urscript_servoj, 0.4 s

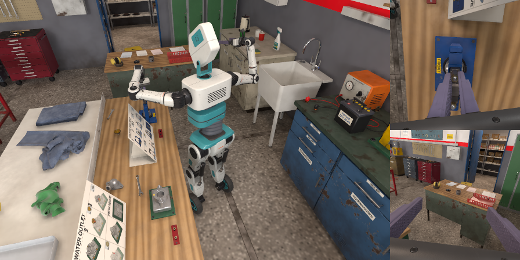R joints 9 67 66 118 -94 89 10, 390 -495 563, 98 8 -19, 7 -100 -6, 128. L joints 92 41 -83 78 -90 98 -156, 546 263 216, 0 0 -100, 24 97 0, 13. Torso joints 396. Base. Camera -1095 954 1235, 63 -46 -62, -61 -79 -2
servoj([0.1649, 1.1714, 1.1568, 2.0641, -1.6470, 1.5519, 0.1703]) # right
rq_move(0) # right
servoj([1.6070, 0.7096, -1.4531, 1.3614, -1.5722, 1.7147, -2.7260]) # left
rq_move(229) # left
set_torso([0.396])
set_base([0.000, 0.000, 0.0000])

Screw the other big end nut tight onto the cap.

servoj([0.1635, 1.1644, 1.1582, 2.0683, -1.6489, 1.5529, 0.1679]) # right
servoj([1.6089, 0.7102, -1.4592, 1.3628, -1.5701, 1.7105, -2.7381]) # left
rq_move(210) # left
set_torso([0.398])
set_base([0.000, 0.000, 0.0002])
